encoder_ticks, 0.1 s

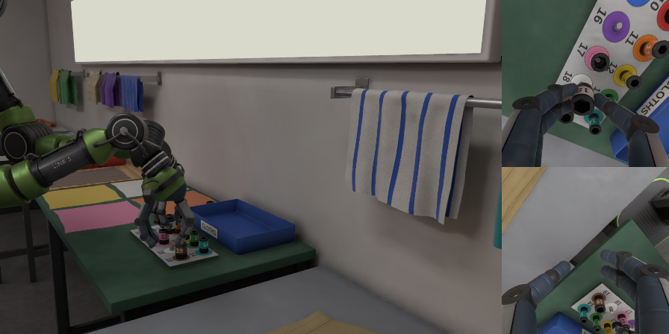R joints 22 -14 129 -12 -77 -164, 388 -373 133, 0 0 -100, -77 64 0, 38, tips 0 -28 145, 12 27 146, -12 27 146. L joints -49 23 77 -38 -88 -109, 491 -147 88, 0 0 -100, 91 42 0, 18, tips 0 17 145, 12 -17 146, -12 -18 147. Torso joints 717. Base. Camera 41 -1241 487, 53 82 -21, 84 -54 0
2302,1890,3516,1914,1176,186,38,0,-28,145,12,27,146,-12,27,146,1491,2312,2925,1612,1051,809,18,0,17,145,12,-17,146,-12,-18,147,717,0,0,2048

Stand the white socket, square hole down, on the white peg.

2301,1889,3517,1913,1175,187,38,0,-28,145,12,28,146,-12,27,146,1483,2320,2875,1611,1081,842,3,0,4,140,12,-7,142,-12,-6,143,717,0,0,2048
